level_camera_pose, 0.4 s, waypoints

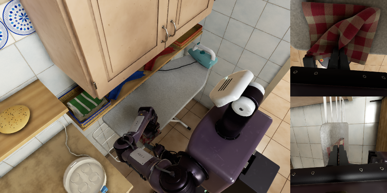R -12 1236 503, -78 26 57, -21 -97 15, 2. L 19 1237 569, 0 100 0, 70 0 71, 3. Base. Camera 2140, -1 81 58, 100 2 0
R497809376422526557479403515002 L505809392500600500570500571003 B500500500

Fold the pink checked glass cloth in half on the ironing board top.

R497809376422526557479403515000 L505807393500600500571500570000
